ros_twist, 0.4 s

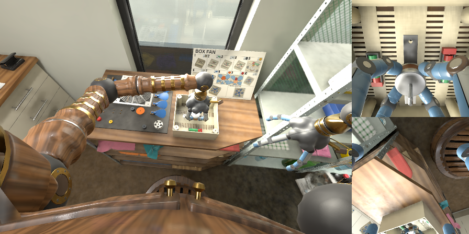R 366 -420 212, 9 15 -99, -25 96 12, 195, tips 0 -110 179, 109 0 179, 0 109 179, -109 0 179. L 555 -69 64, 0 0 -100, -71 -71 0, 44, tips 0 32 178, 32 0 177, 0 -32 178, -32 0 178. Base. Head 6 60. Camera 101 3 819, 49 5 -87, 10 -100 0

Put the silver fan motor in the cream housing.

right_twist: {linear: {x: 0.000, y: 0.000, z: 0.000}, angular: {x: 0.00, y: 0.00, z: 0.00}}
right_gripper: {position: 0.195}
right_thumb: {thumb_x: 0.000, thumb_y: 0.000, thumb_z: 0.000}
right_index: {index_x: 0.000, index_y: 0.000, index_z: 0.000}
right_middle: {middle_x: 0.000, middle_y: 0.000, middle_z: 0.000}
right_ring: {ring_x: 0.000, ring_y: 0.000, ring_z: 0.000}
left_twist: {linear: {x: -0.002, y: 0.001, z: -0.012}, angular: {x: 0.00, y: 0.00, z: 0.00}}
left_gripper: {position: 0.029}
left_thumb: {thumb_x: 0.000, thumb_y: 0.000, thumb_z: 0.000}
left_index: {index_x: 0.000, index_y: 0.000, index_z: 0.000}
left_middle: {middle_x: 0.000, middle_y: 0.000, middle_z: 0.000}
left_ring: {ring_x: 0.000, ring_y: 0.000, ring_z: 0.000}
cmd_vel: {linear: {x: 0.000, y: 0.000}, angular: {z: 0.000}}
head: {pan: 0.00, tilt: 0.00}
